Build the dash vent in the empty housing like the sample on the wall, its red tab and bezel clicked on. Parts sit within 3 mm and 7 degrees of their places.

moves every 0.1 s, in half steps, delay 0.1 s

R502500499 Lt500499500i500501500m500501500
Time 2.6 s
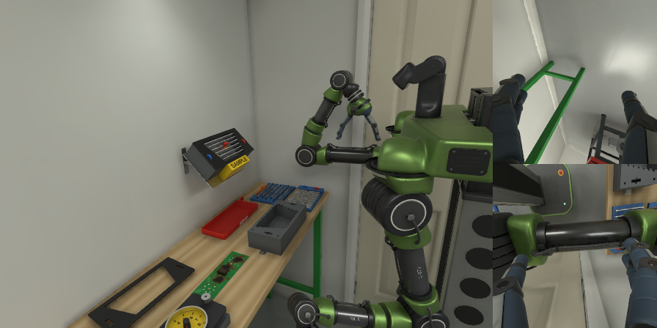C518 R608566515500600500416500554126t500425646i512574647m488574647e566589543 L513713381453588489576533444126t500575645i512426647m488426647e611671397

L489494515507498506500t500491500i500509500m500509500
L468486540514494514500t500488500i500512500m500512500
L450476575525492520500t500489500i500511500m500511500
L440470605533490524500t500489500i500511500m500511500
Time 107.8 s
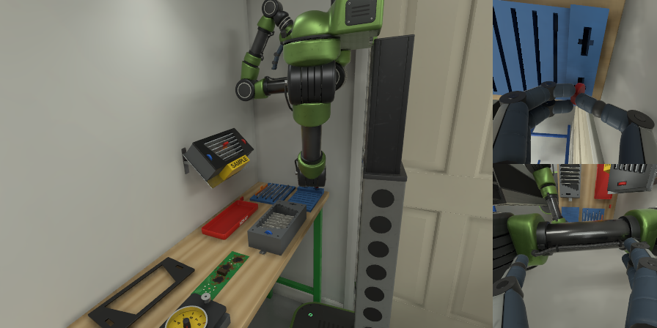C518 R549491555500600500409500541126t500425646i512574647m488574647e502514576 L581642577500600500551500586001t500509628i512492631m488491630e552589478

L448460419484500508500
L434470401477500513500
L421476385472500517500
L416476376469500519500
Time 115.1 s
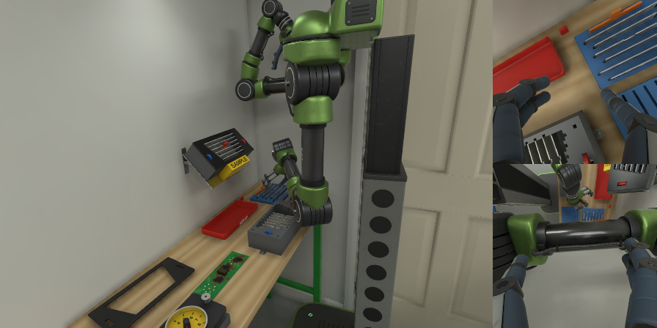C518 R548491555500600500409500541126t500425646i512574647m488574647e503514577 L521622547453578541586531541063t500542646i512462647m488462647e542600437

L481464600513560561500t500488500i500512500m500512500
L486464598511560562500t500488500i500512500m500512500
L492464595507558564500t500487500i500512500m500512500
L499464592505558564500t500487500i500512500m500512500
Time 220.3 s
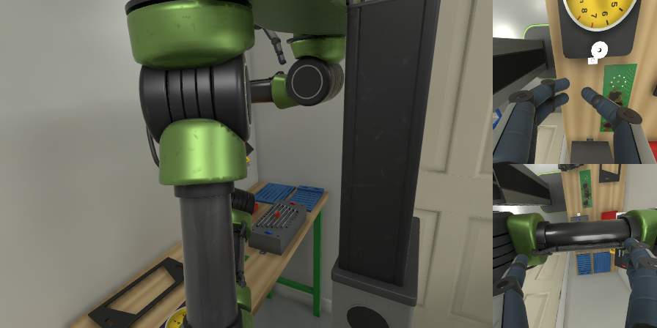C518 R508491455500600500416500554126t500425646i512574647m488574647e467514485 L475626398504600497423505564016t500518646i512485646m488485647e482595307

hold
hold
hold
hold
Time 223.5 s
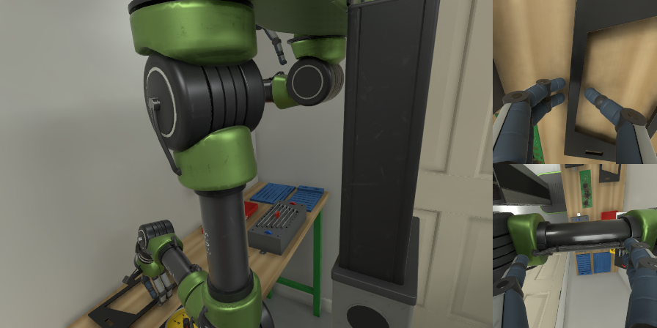C518 R509491456500600500416500554126t500425646i512574647m488574647e467514484 L420652411506600496418507557022t500520646i512481646m488481647e486600336

Lt500495500i500504500m500505500
Lt500495500i500504500m500505500
Lt500495500i500504500m500505500
Lt500499500i500504500m500501500
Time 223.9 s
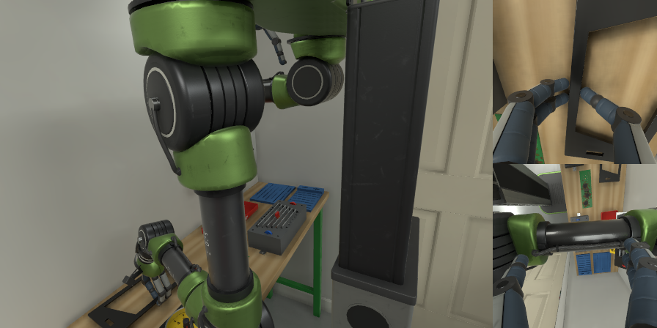C518 R509491456500600500416500554126t500425646i512574647m488574647e467514484 L420652411506600496418507557013t500515646i512485646m488486647e486600335

Li500505500
Lt500494498i500503499m500505498
Lt500486494i500508496m500511495
Lt500479490i500514494m500517493
L501500497t500479489i500515493m500517493
Lt500480490
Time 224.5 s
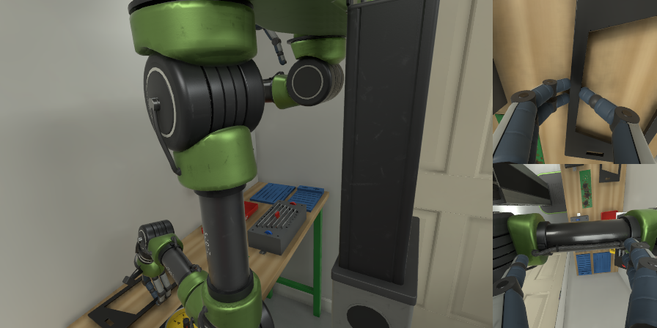C518 R509491456500600500416500554126t500425646i512574647m488574647e467514484 L421652411506600496418507557010t500513645i512487646m488487646e486600335

Lm500517493
hold
Lt500481491
hold
L503496501
L506480510500502500500
L509462524
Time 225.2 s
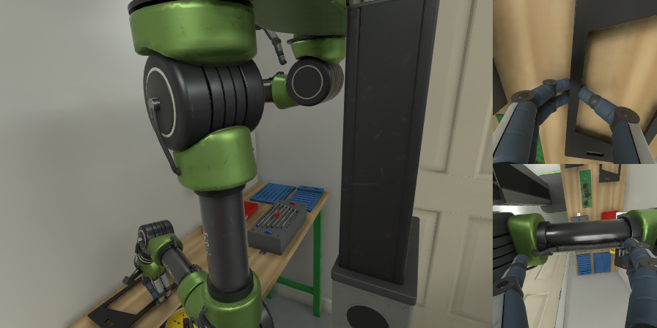C518 R509491456500600500416500554126t500425646i512574647m488574647e467514484 L421652411506600496418507557009t500513644i512487646m488487646e486601336

L523450553499504498500
L536446583497506499500
L551448605499506496500
L561450614499506496500
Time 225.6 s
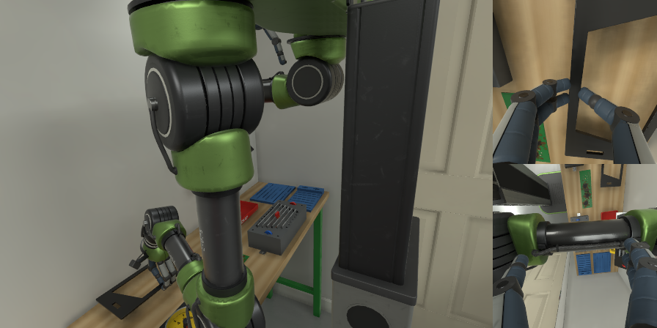C518 R509491456500600500416500554126t500425646i512574647m488574647e467514484 L426643423507600495420509559009t500513645i512487646m488487646e481600343

L571456616500506496500
L576462614503506497500
L582468612502508499500
L587474610503508501500
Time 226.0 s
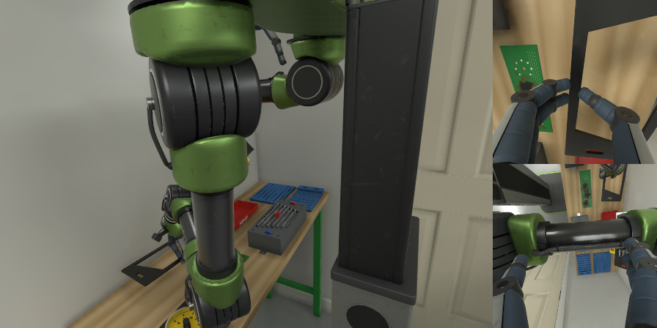C518 R509491456500600500416500554126t500425646i512574647m488574647e467514484 L438637443509599495422510562009t500513645i512487646m488487646e477599356

L595480607501508502500
L599482601500506504500
L605482595500506504500
L609482589
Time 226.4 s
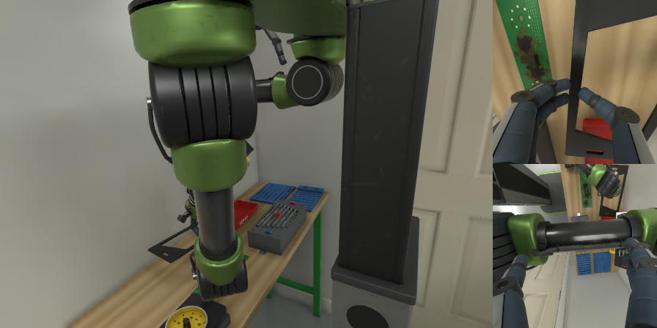C518 R509491456500600500416500554126t500425646i512574647m488574647e467514484 L455634461506600494425509565009t500513645i512487646m488487646e479595369

L617480581503500503500
L621478574504496500500
L624476566505490496500
L626474559505488492500
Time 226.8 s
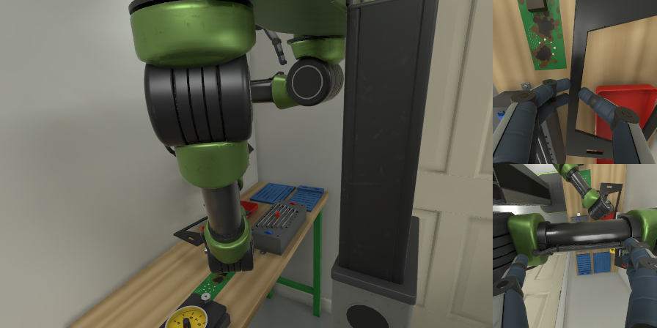C518 R509491456500600500416500554126t500425646i512574647m488574647e467514484 L475631474505600495424507565009t500513645i512487646m488487646e484590381

L628474554501484491500
L630472548499484492500
L634472541496484495500
L636476531495486498500
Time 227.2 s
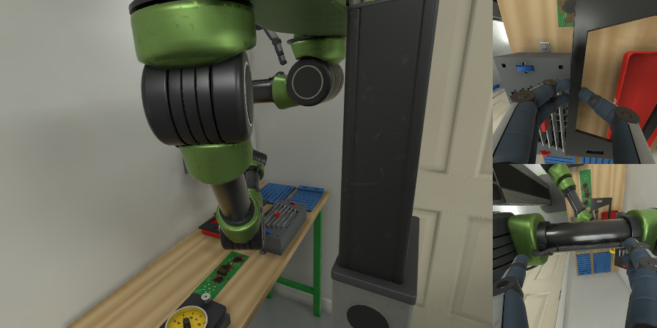C518 R509491456500600500416500554126t500425646i512574647m488574647e467514484 L497627483511599495419511557009t500513645i512487646m488487646e493583391

L639482521496488501500
L642490514497490503500
L641500506
L632508498501496504500
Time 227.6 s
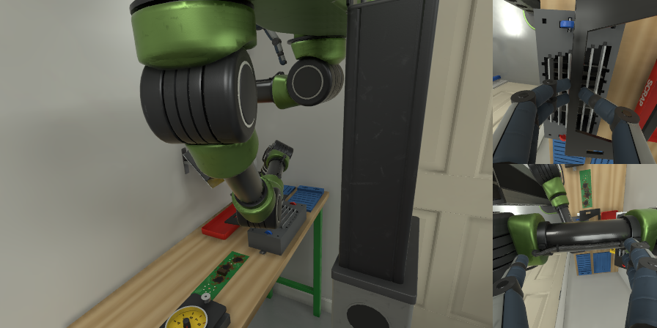C518 R509491456500600500416500554126t500425646i512574647m488574647e466514484 L521625487510599494415512552009t500513645i512487646m488487646e504575399

L603520495503498503500
L568528493
L535524495i500516493
hold
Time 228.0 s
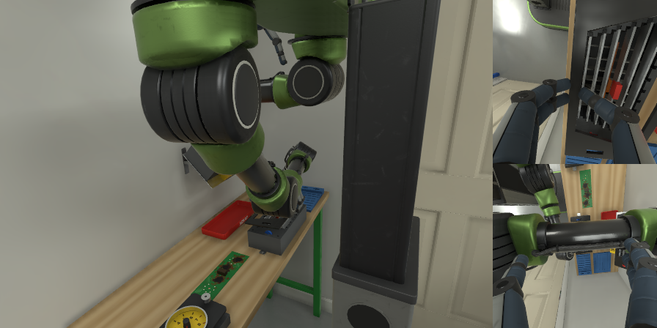C518 R509491456500600500416500554126t500425646i512574647m488574647e466514484 L536629486508600495415510551009t500513645i512487646m488487646e511571400

hold
hold
hold
hold
hold
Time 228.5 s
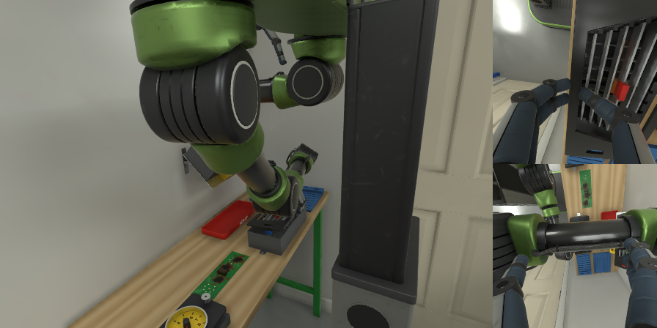C518 R509491456500600500416500554126t500425646i512574647m488574647e466514484 L536630486509599495415510551009t500513645i512487646m488487646e512571401

L500496496
hold
hold
hold
L497502497500500494500
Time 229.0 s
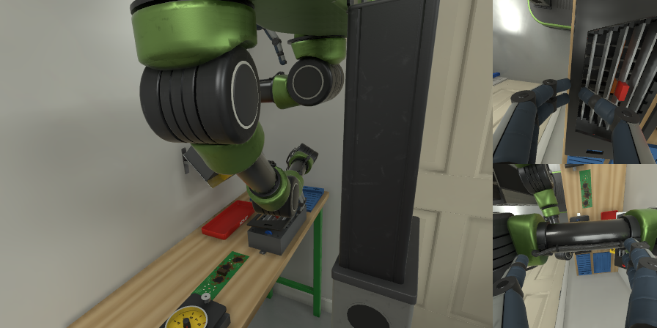C518 R509491456500600500416500554126t500425646i512574647m488574647e466514484 L536629486509599495415510551009t500513645i512487646m488487646e512571400

L494506500498500488500
L492510501498500488500
L496508500497502493500
L497508499
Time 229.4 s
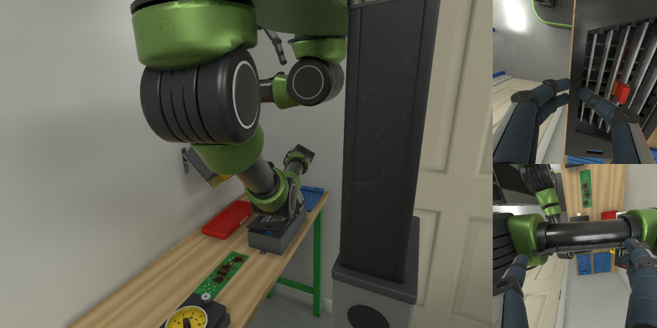C518 R509491456500600500416500554126t500425646i512574647m488574647e466514484 L535631486514599493415515551009t500513645i512487646m488487646e510572401

L501508497
hold
Lt500482492
hold
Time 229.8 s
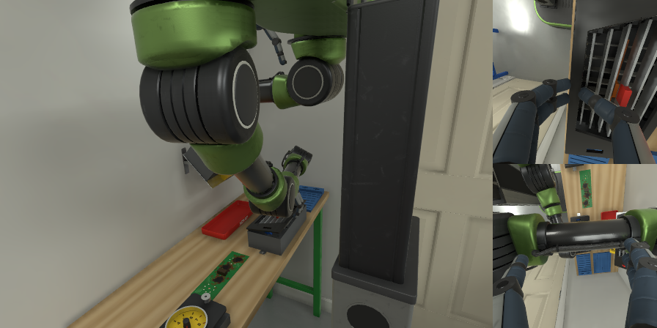C518 R509491456500600500416500554126t500425646i512574647m488574647e466514484 L535632486515599492416517551009t500513645i512487646m488487646e510572401

hold
L499490496
L499484496
L499484496
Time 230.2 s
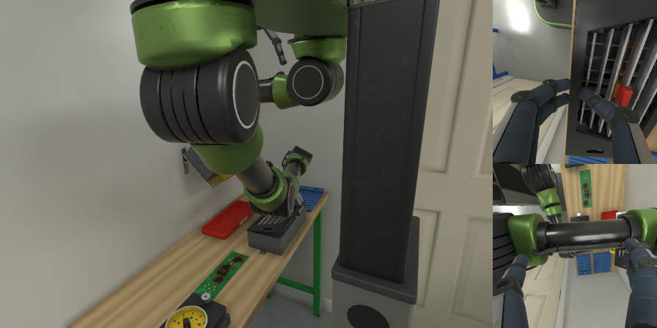C518 R509491456500600500416500554126t500425646i512574647m488574647e466514484 L535632486515599493416516551009t500514645i512487646m488487646e509572401

hold
hold
hold
L504502494507500506500
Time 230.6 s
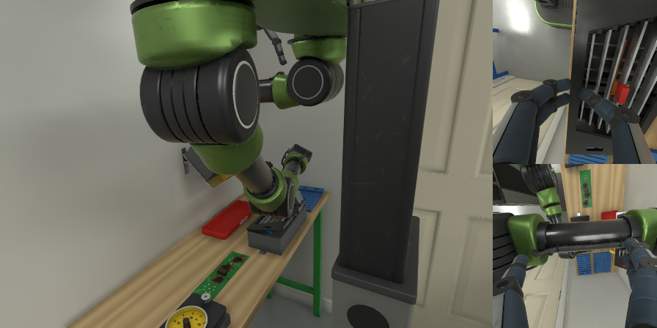C518 R509491456500600500416500554126t500425646i512574647m488574647e466514484 L535630486515599493416516551009t500514645i512488645m488488646e509572401

L506506493511500513500
L506510493511500513500
L502510495
hold
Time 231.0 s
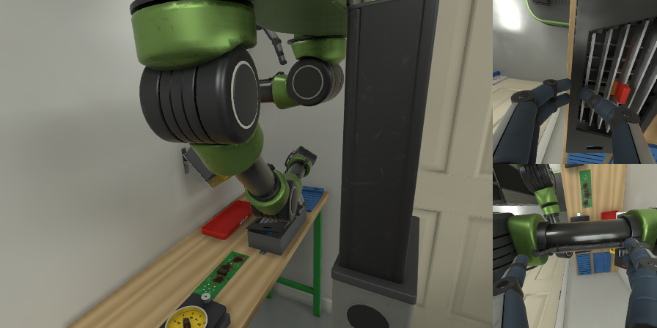C518 R509491456500600500416500554126t500425646i512574647m488574647e466514484 L535632486509600498415509552009t500514645i512488645m488488646e511573399

L501502497
hold
hold
hold
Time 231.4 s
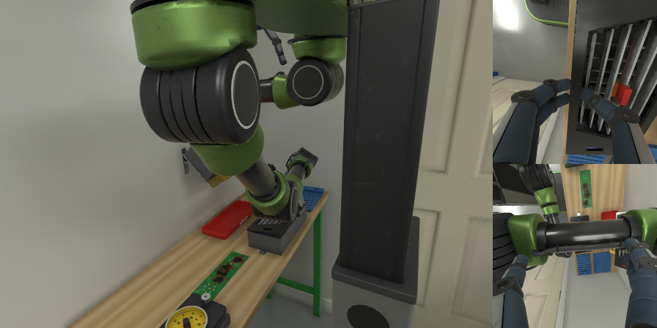C518 R509491456500600500416500554126t500425646i512574647m488574647e466514484 L536632486509600498415509552009t500514645i512488645m488488646e511573399

Lt500485493i500511495m500512495
Lt500495498i500504499m500504499
Lt500501500i500499500m500499500
Lt500502500i500498500m500498500
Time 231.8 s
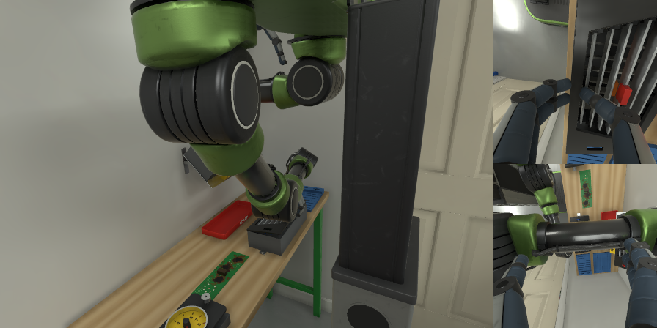C518 R509491456500600500416500554126t500425646i512574647m488574647e466514484 L536632486509600498415509552012t500516646i512487646m488487646e511573399

Lt500502500i500496500m500496500
Lt500502500
hold
Lt500502500m500498500
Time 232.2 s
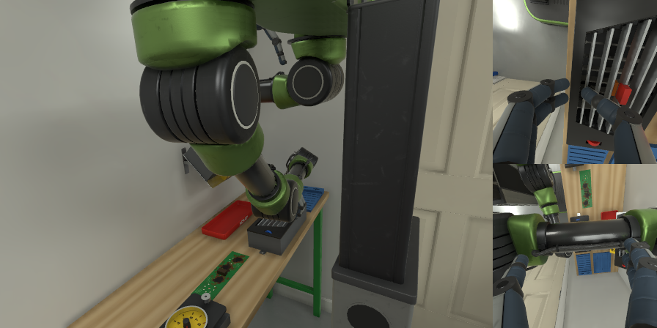C518 R509491456500600500416500554126t500425646i512574647m488574647e466514484 L536632486509600498415509552019t500519646i512483646m488483646e511573399

Li500499501m500498500
Li500499501
Li500499501
Li500499500
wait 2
L499486496
L499474496t500504500i500496500m500496500
L496474500t500512500i500488500m500487500
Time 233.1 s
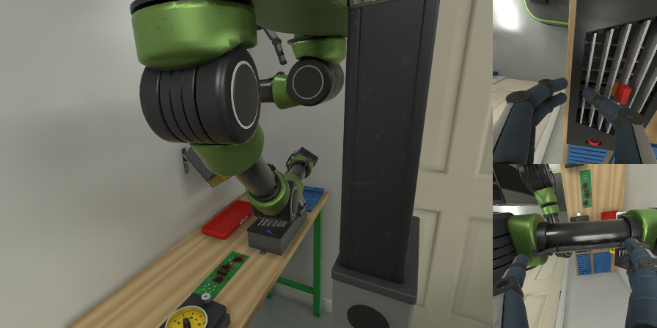C518 R509491456500600500416500554126t500425646i512574647m488574647e466514484 L535631486509600498415509552022t500520646i512481646m488481647e511573398

L493484503t500520500i500480500m500479500
L489494504501500502500t500525500i500474500m500474500
L489498504t500527500i500472500m500472500
L489500504501500504500t500525500i500474500m500475500
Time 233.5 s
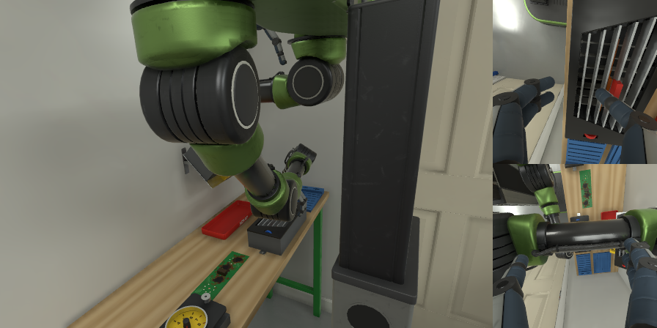C518 R509491456500600500416500554126t500425646i512574647m488574647e466514484 L534629487508600498415508552073t500545646i512456647m488456647e510573399

L489498504t500517499
L487498505501500504500
L487498505
L487500505
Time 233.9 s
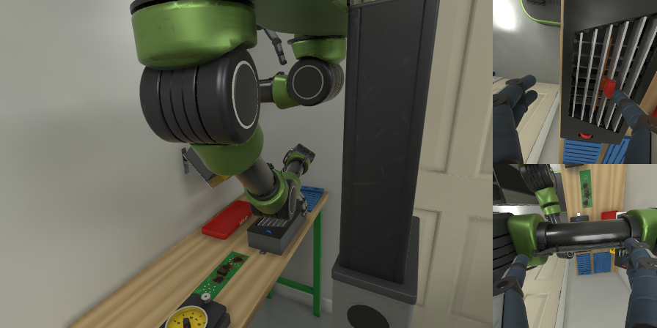C518 R509491456500600500416500554126t500425646i512574647m488574647e466514484 L532629488506600499415506552106t500562645i512439647m488440647e510573400

L489500504501498502500
L489500504501498504500
L489498504
L487498505501500504500
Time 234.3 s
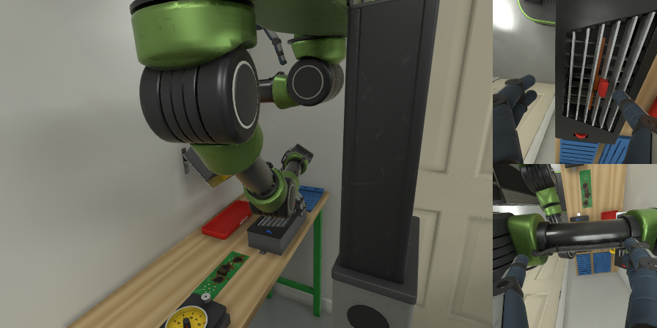C518 R509491456500600500416500554126t500425646i512574647m488574647e466514484 L530629490505600499414505551106t500562645i512439647m488439647e510572401

L487498505
L487498505
L489498504501500502500
L489498504501500504500
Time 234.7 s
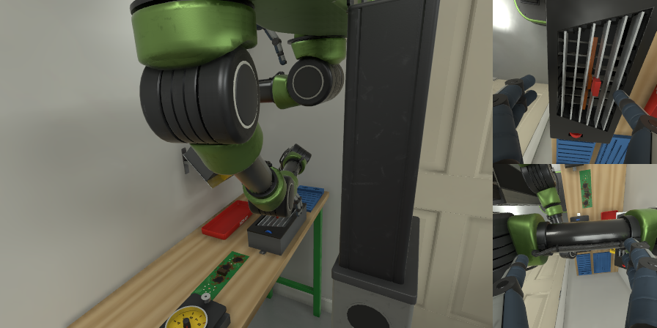C518 R509491456500600500416500554126t500425646i512574647m488574647e466514484 L527629491504600500414504551106t500562645i512439647m488439647e509571401

L489500504
L487500505501500504500
L487498505
L487498505
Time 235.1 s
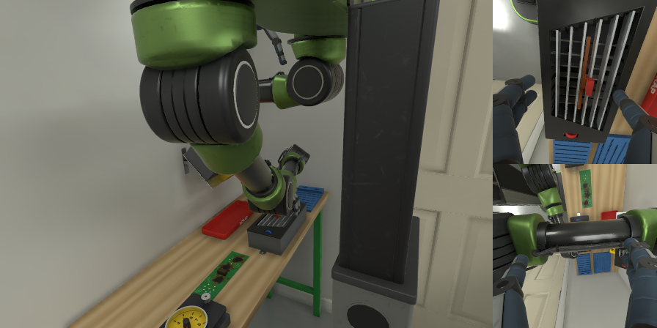C518 R509491456500600500416500554126t500425646i512574647m488574647e466514484 L525629492502600500414502552106t500562645i512439647m488439647e508571402

L486498503499500503500
L486500503500500504500
L489500504
L493502503
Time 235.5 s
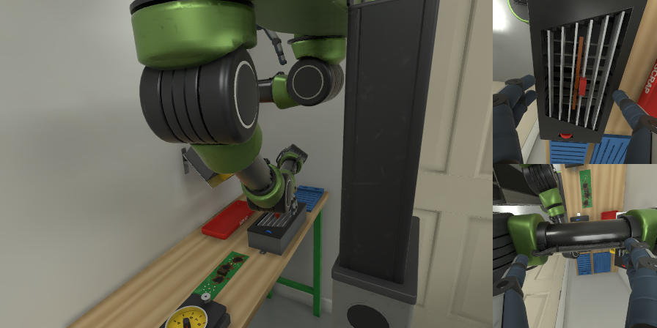C518 R509491456500600500416500554126t500425646i512574647m488574647e466514484 L523629494500600500414500552106t500562645i512439647m488439647e508570403

L497506499
L499512498
L500516496
L501516497
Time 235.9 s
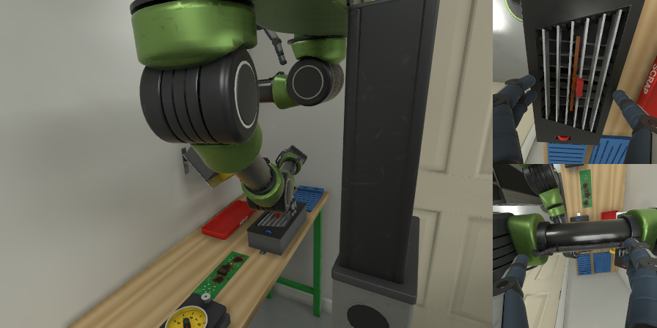C518 R509491456500600500416500554126t500425646i512574647m488574647e466514484 L522631494500600500414500552106t500562645i512439647m488439647e508569404

L501516497
L501516497
L501514497
L501512497
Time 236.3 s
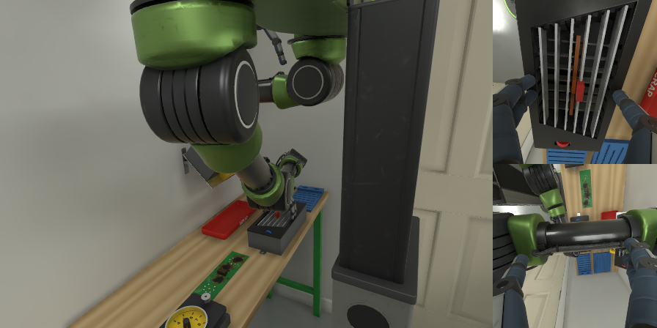C518 R509491456500600500416500554126t500425646i512574647m488574647e466514484 L522634494500600500414500552107t500562645i512439647m488439647e508569404

L500516496
L500518496
L502522495
L502526495
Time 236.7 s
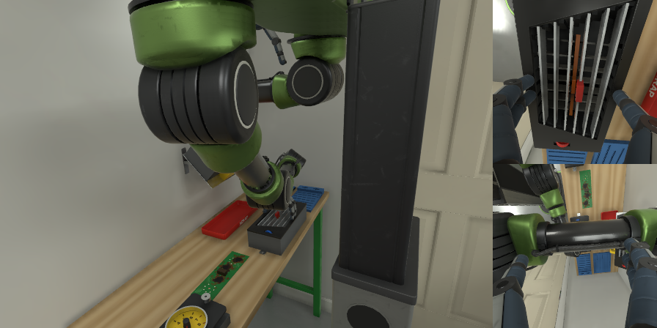C518 R509491456500600500416500554126t500425646i512574647m488574647e467514484 L522634494502600499414502552108t500562645i512438646m488438646e508568405

L502528495
Lt500500501i500502501
hold
L502520493
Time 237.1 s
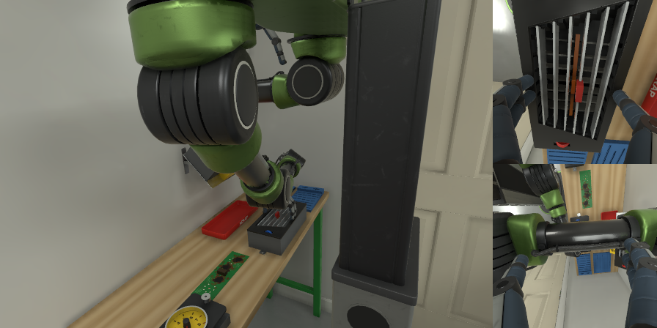C518 R509491455500600500416500554126t500425646i512574647m488574647e467514484 L522634494502600500415502552108t500562645i512437646m488438646e508568405

L502510493i500503501
L502500493501498504500
L502490493i500503501
L502476495m500501501
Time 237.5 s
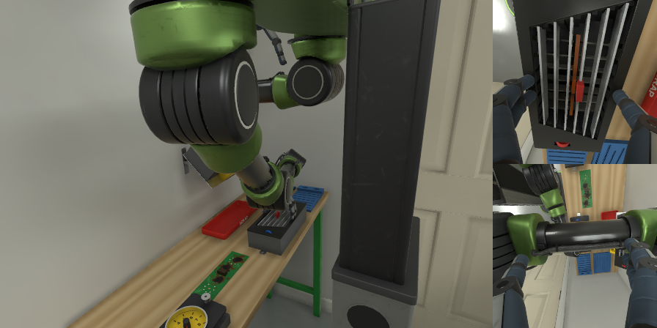C518 R509491456500600500416500554126t500425646i512574647m488574647e467514484 L522634494501600500414501552107t500563646i512439647m488439647e508569404

L502464495
L500466496i500499500
Lm500500499
hold
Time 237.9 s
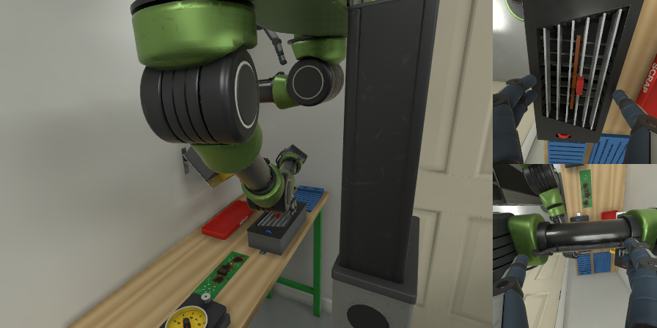C518 R509491456500600500416500554126t500425646i512574647m488574647e466514484 L522629494500600500414500551106t500562646i512440647m488439647e508570403

hold
Lm500499500
L501500497
L500510496
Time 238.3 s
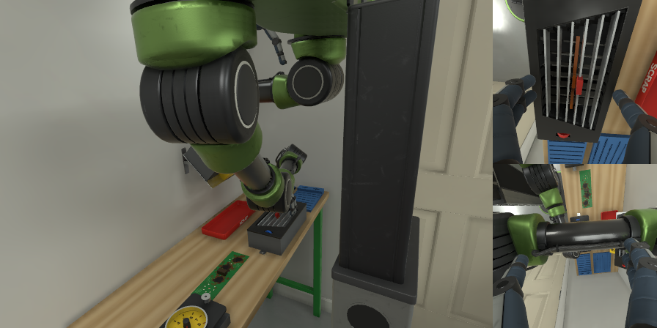C518 R509491456500600500416500554126t500425646i512574647m488574647e466514484 L522629494500600500414500551107t500562646i512439647m488439646e508570403

L500520496
L500524496
L501522497
L501516497
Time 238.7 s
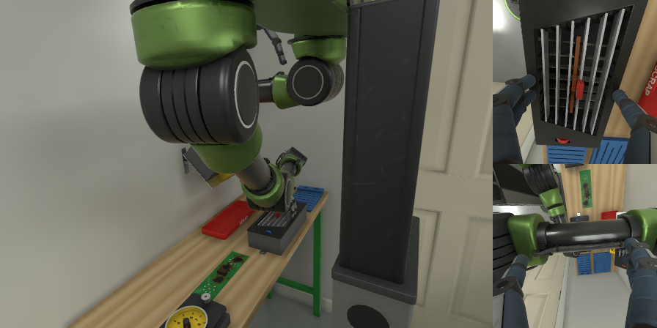C518 R509491456500600500416500554126t500425646i512574647m488574647e466514484 L522633494500600500414500551107t500562646i512439647m488438647e508570403

L501514497
L501512497
L501516497t500498500i500502500m500503500
L501522497t500494501i500505501m500506501
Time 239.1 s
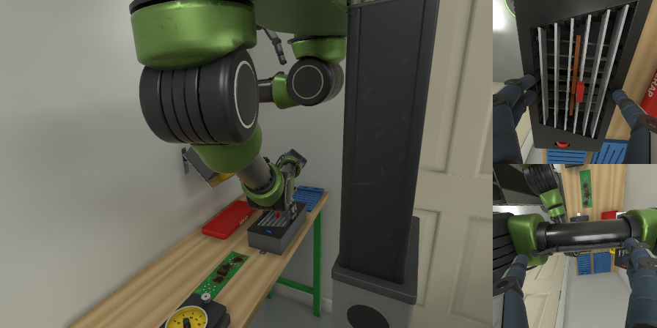C518 R509491456500600500416500554126t500425646i512574647m488574647e466514484 L522634494501600500414501552107t500562646i512438646m488438646e508569404

L500528496t500491501i500508501m500508501
L500534496t500493501i500507502m500507502
L500540496t500495500i500506501m500506501
L502540495t500497500i500505501m500506501
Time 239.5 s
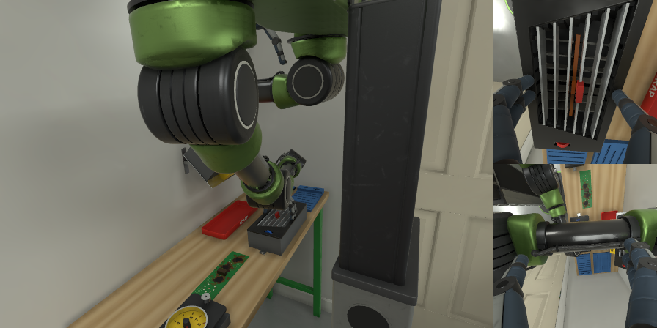C518 R509491455500600500416500554126t500425646i512574647m488574647e467514484 L522634494502600500415501552107t500561646i512437646m488437646e508568405

L502536495i500505501m500505501
L504522494t500499501i500504502
L504508494m500503502
L504496494i500503502
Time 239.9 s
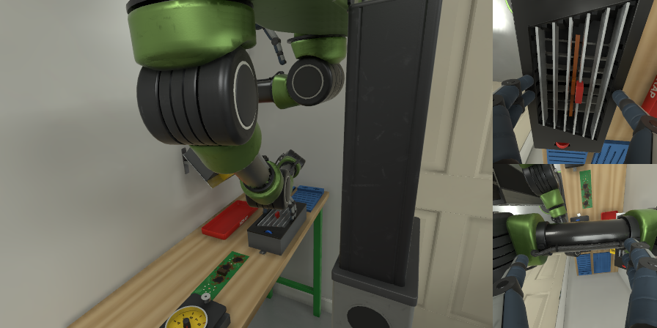C518 R509491455500600500416500554126t500425646i512574647m488574647e467514484 L522634494502600500415502552107t500562645i512438646m488438646e508568405

L502486495t500499501m500502501
L502472495t500497500i500504500m500505500
L502462495t500499500i500501500m500501500
L500466496t500501500i500498500m500498500
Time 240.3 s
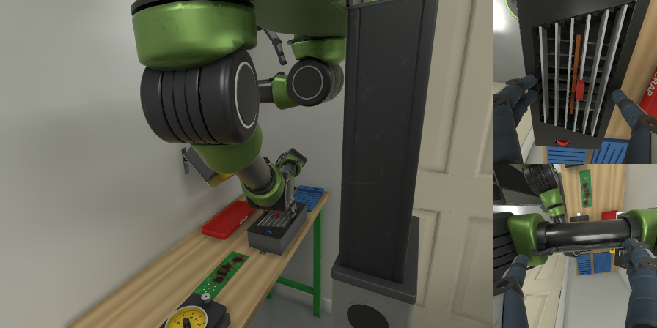C518 R509491457500600500416500554126t500425646i512574647m488574647e467514484 L522631494500600500414500551102t500560646i512441647m488442647e508570403

Li500497500m500497500
Lt500502500
hold
hold
